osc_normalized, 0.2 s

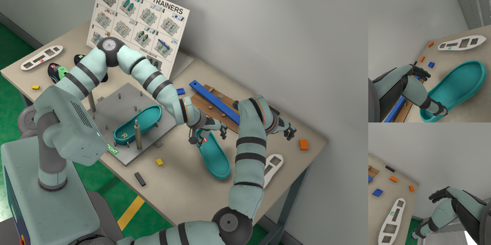R 671 -118 220, 0 0 -100, 100 -10 0, 78, tips 13 -6 104, 18 84 105, 3 85 105. L 583 60 71, 0 0 -100, -100 10 0, 75, tips 13 4 104, 18 -83 105, 3 -83 105. Base. Camera 80 -642 1195, 32 55 -77, 87 -49 1

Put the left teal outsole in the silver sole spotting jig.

[0.000, 0.000, 0.000, 0.000, 0.000, 0.000, -0.94, 0.000, 0.000, 0.000, 0.000, 0.000, 0.000, 0.000, 0.000, 0.000, -0.002, 0.005, -0.003, 0.000, 0.000, 0.000, -0.86, 0.000, 0.000, 0.000, 0.000, 0.000, 0.000, 0.000, 0.000, 0.000, 0.000, 0.000, 0.000]
